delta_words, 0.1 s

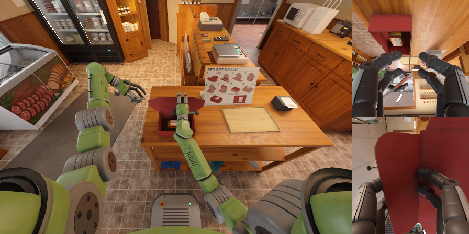R 37 481 535, 0 -5 100, 0 100 5, 25, tips 18 -21 147, 18 20 146, -18 20 146, -18 -20 146. L -213 502 554, 72 69 3, 0 -4 100, 30, tips 18 23 147, 18 -23 147, -18 -23 147, -18 23 147. Base. Head 0 52. Camera 1600, 0 79 62, 100 0 0

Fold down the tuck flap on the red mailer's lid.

R up 7 near 4 tipnear 9 close 1t500501499i500500500m500500500r500499500 L near 1 close 1t500500500i500499500m500500500r500501500 B500500500
